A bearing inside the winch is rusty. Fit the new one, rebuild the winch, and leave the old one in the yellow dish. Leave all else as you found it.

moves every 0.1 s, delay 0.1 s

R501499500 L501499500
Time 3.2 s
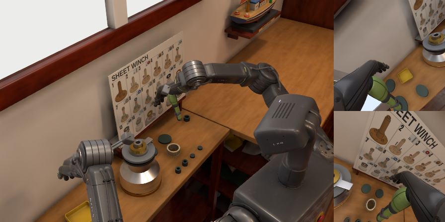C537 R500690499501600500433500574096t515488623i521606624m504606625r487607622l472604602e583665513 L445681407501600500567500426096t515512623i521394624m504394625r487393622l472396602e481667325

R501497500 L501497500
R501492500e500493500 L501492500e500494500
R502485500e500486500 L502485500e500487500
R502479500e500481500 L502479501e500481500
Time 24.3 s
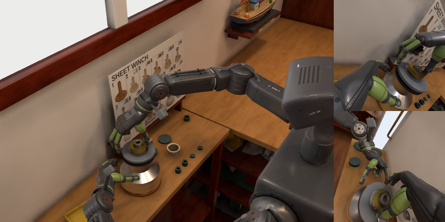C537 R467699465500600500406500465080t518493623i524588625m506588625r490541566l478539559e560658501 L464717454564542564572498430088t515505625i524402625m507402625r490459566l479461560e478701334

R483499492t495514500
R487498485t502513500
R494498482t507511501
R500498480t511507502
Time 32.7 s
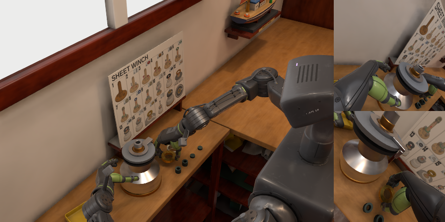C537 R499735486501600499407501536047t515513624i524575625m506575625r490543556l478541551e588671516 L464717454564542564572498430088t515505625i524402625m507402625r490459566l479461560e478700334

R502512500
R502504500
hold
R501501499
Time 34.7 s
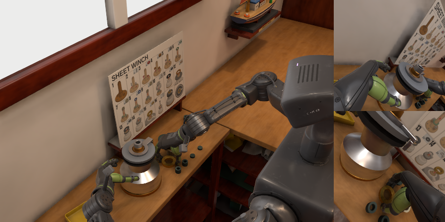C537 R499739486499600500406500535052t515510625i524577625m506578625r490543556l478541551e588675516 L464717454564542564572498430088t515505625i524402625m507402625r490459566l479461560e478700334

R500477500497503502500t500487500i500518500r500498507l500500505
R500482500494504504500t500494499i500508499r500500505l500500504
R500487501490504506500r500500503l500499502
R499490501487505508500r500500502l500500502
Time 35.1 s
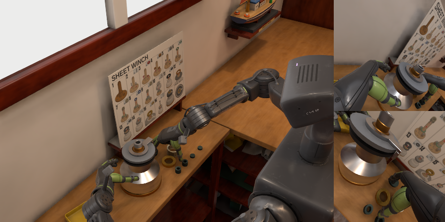C537 R499731486497600495408499539089t515495625i523599625m507598625r490541562l478541556e590673517 L464717453564542564572498430088t515505625i524402625m507402625r490459566l479461560e478700334

R499491500486506509500r500500502
R499491500486506509500r500500502l501500502
R499491500486505510500t500501500r500500502e516504502
R499491500486505510500
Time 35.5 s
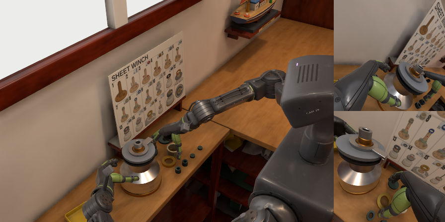C537 R498727485483595476412496547089t515495624i523598625m506598625r490541564l478541558e597675518 L464717454564542564572498430088t515505625i524402625m507402625r490459566l479461560e478700334

R499492500486506509500r500499501l500499501
R499492499485506509500
R499492499485506509500
R499492500486506509500
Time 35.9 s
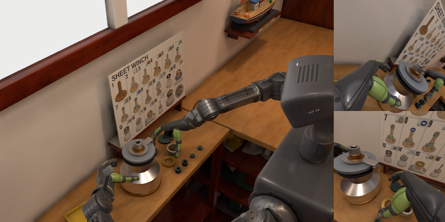C537 R496723485467584458417495555088t515496624i523598625m506598625r490540566l478539559e605678518 L464717454564542564572498430088t515505625i524402625m507402625r490459566l479461560e478700334

R499492500486506509500
R498492498486505510500
R496493496486506510500
R493494493487506509500
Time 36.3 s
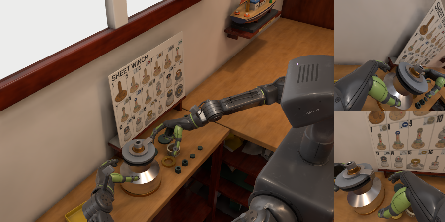C537 R495719484452568444422497563088t515496624i523598625m506598625r490540566l478539559e610683517 L464717454564542564572498430088t515505625i524402625m507402625r490459566l479461560e478700334

R488496486487505508500
R483499482488505508500
R483501482491504506500
R487501485493503505500
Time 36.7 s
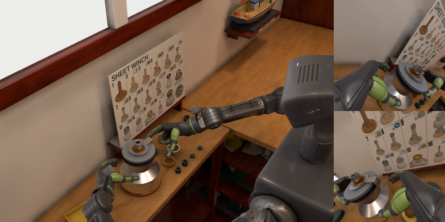C537 R489716479440549437428501569088t515496624i523598625m506598625r490540566l478539559e609693514 L464717454564542564572498430088t515505625i524402625m507402625r490459566l479461560e478700334

R494499491
R499499497
hold
hold
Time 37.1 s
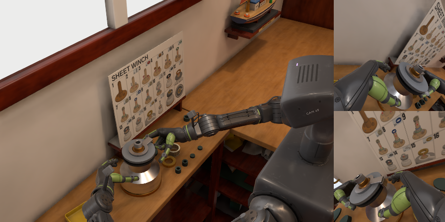C537 R485716475436542436430502571088t515496624i523598625m506598625r490540566l478539559e606700510 L464717454564542564572498430088t515505625i524402625m507402625r490459566l479461560e478700334

R495498493t500506500i500493500m500495500e492501499 L508500508t500496500i500506500m499505500
R489498487e484504496 L516501516
R486498485t500506500i500493500m500495500e482506494 L518501520i500505500m500505500
R488498487t500506500i500493500m500495500 L517502518t500497500i500505500m500505500
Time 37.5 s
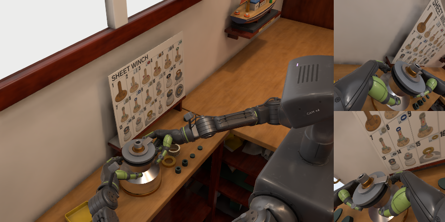C537 R481716471436542435430502571077t515501624i523592625m506594625r490540566l478539559e603700510 L468718458564542564572498430080t515501625i523407625m506406625r490459566l479461560e478701336

R493498492t500506500i500493500m500495500 L511501511t500497500i500506500m500505500
R498498497500500500500t500506500i500493500m500495500 Lt500497500i500505500m500505500
R501498498500499500500t500501500i500499501m500495500 L502498500500499500500t500497499i501500500m500505500
Rm500495500 Lt500497499i500499500m500505500
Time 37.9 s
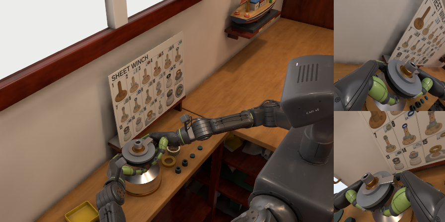C537 R479716469437542435430503571068t514504624i523587625m506588625r490540566l478539559e598702508 L472718462564542565572497431072t515498625i523411625m506412625r490459566l479461560e478701340

R500499499m500495500 Lt500496500m501500500
R500499499500499500500t501503500i500499500m500499500 L501499499500499500500t500495501i500505501m500503500
Rt501514500i500494500m500496499r500500499l501500499 Lt501484500i500511500m500509499r500500498l500499498
R501499498t502526499i500488500m500491499r500500497l501500497 L501499500500501500500t502473498i499516500m499515498r500500497l501500497
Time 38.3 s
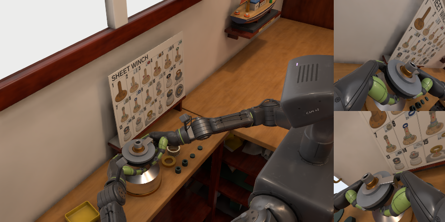C537 R479716469437542435429503570068t514504624i523588625m506585625r490540566l478539559e598701508 L472718462563542565573497432069t515495625i524411625m506412625r490459566l479461559e477701340

R500499497500501500500t503532496i499484499m500486497 L502499501t502471497i499516499m500515497l501499497
R499499497r500500497l501500497 L504499502t502470496i499517499m500516497r500500497l501499498
R497499496t503531496i499483499m500485497r500500497 L505499502r499500497l500500498
R496498495l500501498 L506498503501501500500l500500498
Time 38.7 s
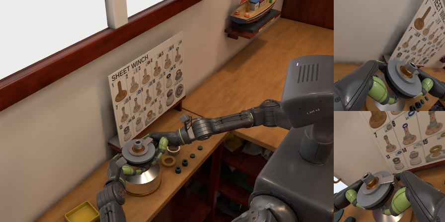C537 R479716469437543435429503571065t514506624i523587625m506585625r490540562l479539556e598702508 L472718462563542565573497431066t514494624i523412625m506414625r491459562l479460556e477701340

R497491495500501501500i499484499m500486498r500500497l500500498 L506492503r500500497l500500498
R497484494 L506484503
R497477495t506532496i500485499r500501497l500501498 L506477503t505470496r500499497l500499498
R498470495t509532496l500501498 L506471502
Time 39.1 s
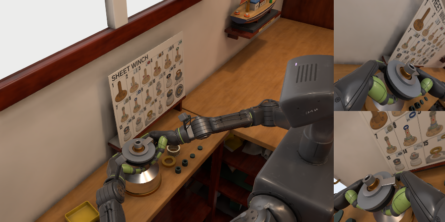C537 R478714469436543436431504572064t509506624i522586625m506584625r490540559l479540553e597701508 L472716463563543564572496431066t511494624i523412625m505414625r490460559l479460554e477700340

R498467495t507532496 L506467502t509470496r500499498l500499498
R498466495r499501499l500501499e491483507 L506467503
R498468496 L506469503
R498471496 L506472503t510470496r499499499
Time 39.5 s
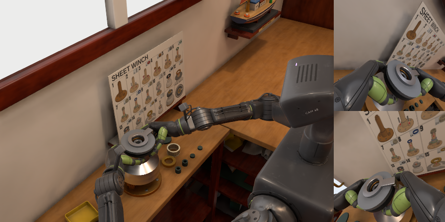C537 R478703468436544437431503572064t509506624i522586625m506584625r490541557l478541551e596696511 L472705463563543565573497431066t511494624i523413625m505414625r490459557l478459551e475696340

R498480496r500501499 L506480503
R498488495
hold
L507493502t510470496i499516499m500515497r500499499
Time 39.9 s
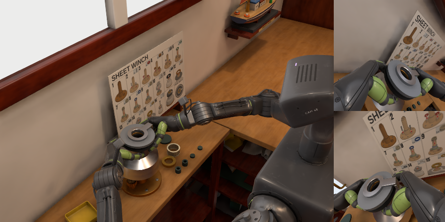C537 R478698468436544437431504572064t509506624i522586625m506584625r490542556l478541551e594693512 L471701463563543565573497431066t512494624i523413625m506414625r490458556l478459551e474694340

R499491495 L508491502
R499481496499499499500 L508483503501502497500
R499470496499499497500 L508473503500502495500t511470497
R499458496t509532496m500486497r500501499 L508461503501501496500e492483508
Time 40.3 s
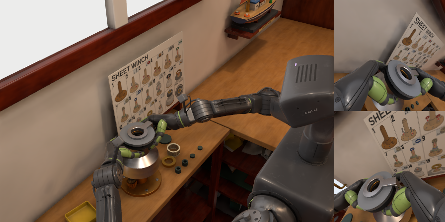C537 R478695468438545436431506572064t508506624i522586625m506584625r490542556l478541551e594691512 L472697463564542565572496431066t512494624i522412625m505414625r490457556l478459551e473693340

R499451495 L508453502501501498500
R499445495e486471504 L508446502
R499444496e487469504 L508445502
R499450496 L508451503t512470496m500515498
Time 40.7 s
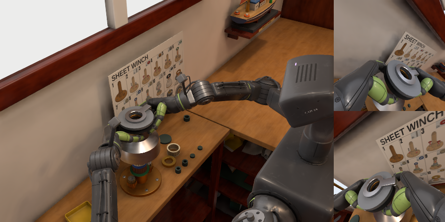C537 R478677468439546436431507572064t508506624i522586625m505584625r490543556l478541551e590681515 L472679463565541565572494431066t512494624i522412625m505414625r490457556l478459551e470685342

R500460498 L509462505
R504472502 L513473509
R510481508 L519482515
R519488517 L527489524
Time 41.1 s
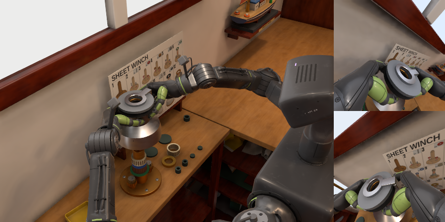C537 R480665470439546436431507572064t509506624i522586625m505584625r490543556l478541551e588672516 L473667464565541564572494431066t513494624i522412625m504414625r490457556l478459551e468679346

R526492525 L534493532
R532494532499499502500 L540495539501501499500
R535495535e545496505 L543495543
R536494536e546495502 L543495543
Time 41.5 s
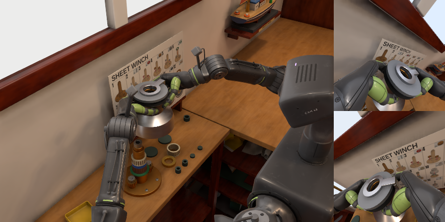C537 R492664484439546436431508572064t509506624i522587625m505584625r490543556l478541551e603672519 L485667478565541564572494431066t513494624i522412625m504414625r490457556l478459551e468678357

R536495535e545495499 L543496542
R535495534 L542496542
R534495533 L541496541
R534494533 L541494541e517495547
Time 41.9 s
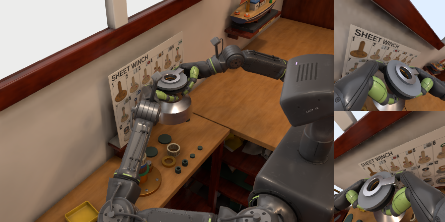C537 R508665502438546436431508572064t509507624i522587625m505585625r490543556l478541551e624670519 L501668496565541564572494431066t513495624i522413625m504414625r490457556l478459551e471678376

R535495533 L541495541e521494548
R535495533500498502500 L541495541e525496547
R534495532t509530496i500483499 L540496541e528495545
R531500530 L538501538e528494540
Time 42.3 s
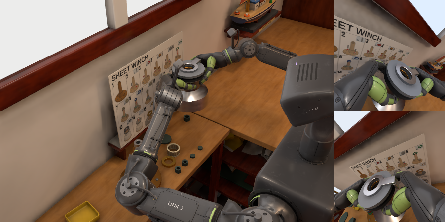C537 R524666519438545436431508572064t510507624i522588625m505585625r490543556l478541551e640667515 L517668513565541564572494431066t514495624i522413625m504415625r490457556l478459551e479676395

R528505525 L534506534e524488532
R522513518 L529513527e519487524
R516519512 L522520521e516490519
R510530505 L516530514e512495513
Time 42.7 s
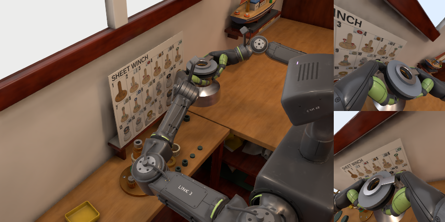C537 R536672533438545436431507572064t510508624i522588625m505586625r490543556l478541551e648665511 L529675526565541564572494430066t514496624i522414625m504416625r490457556l478459551e488673407

R505537499 L511537509i500513499m501511498e509498509
R501542495t506530496i501483499 L507542505e508509505
R498543492500498502500 L505543502501500499500e510523504
R498544491 L504544501e512530503
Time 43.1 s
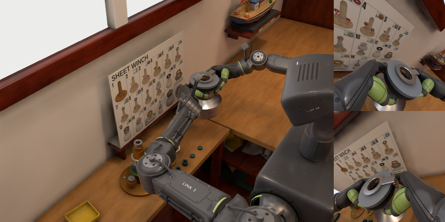C537 R538691536438545436431507572064t509508624i522589625m505586625r490543556l478541551e651665509 L532694530566541564571494430066t514497624i522415625m505416625r490457556l478459551e490674409

R498543491500498501500 L504543501e514530503
R498538491 L504539501e515527503
R498531491 L504532500e514522503
R498522491 L504522500
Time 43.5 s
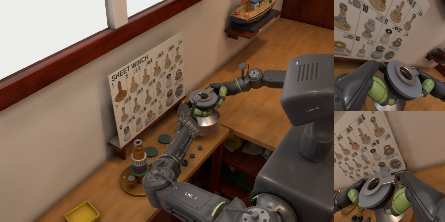C537 R538711536438545436431507572064t509509624i522589625m505587625r490543556l478541551e649670510 L532714529566540564571494430066t514497624i522415625m505417625r490457556l478459551e494687408

R498513492 L503513500
R499507494 L501508499
R501505496 L500506498
R501501496 L500502498
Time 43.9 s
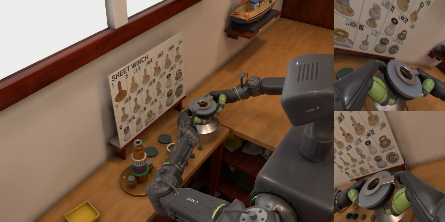C537 R539719536438545436431507572064t510509624i522589625m505587625r490543556l478541551e647674510 L532721529566540564571494430066t515497624i522415625m505417625r490457556l478459551e497694407

R500498496 Lt509466496
hold
hold
R500498499500500500500 L500499499500500500500
hold
